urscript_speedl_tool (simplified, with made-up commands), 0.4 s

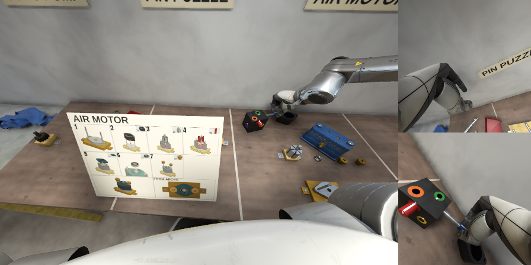R 370 452 470, 14 99 4, -29 0 96, 4, tips 16 36 134, 17 65 135, 7 48 68, -11 47 60. L -221 -58 472, 0 100 0, 15 0 -99, 13, tips 15 -30 134, 16 -71 135, 7 -47 80, -11 -44 71. Base. Head -9 52. Camera 1365, 0 79 61, 100 0 0

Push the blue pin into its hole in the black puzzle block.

right: speedl(in_tool([0.007, -0.001, -0.001, 0.00, 0.00, 0.00]), a=5)
right: rq_move(255)
right: set_thumb([0.000, 0.000, 0.000])
right: set_index([0.000, 0.000, 0.000])
right: set_middle([0.000, 0.000, 0.000])
right: set_ring([0.000, 0.000, 0.000])
left: speedl(in_tool([0.000, 0.000, 0.000, 0.00, 0.00, 0.00]), a=5)
left: rq_move(223)
left: set_thumb([0.000, 0.000, 0.000])
left: set_index([0.000, 0.000, 0.000])
left: set_middle([0.000, 0.000, 0.000])
left: set_ring([0.000, 0.000, 0.000])
set_base([0.000, 0.000, 0.000])
set_head([0.00, 0.00])
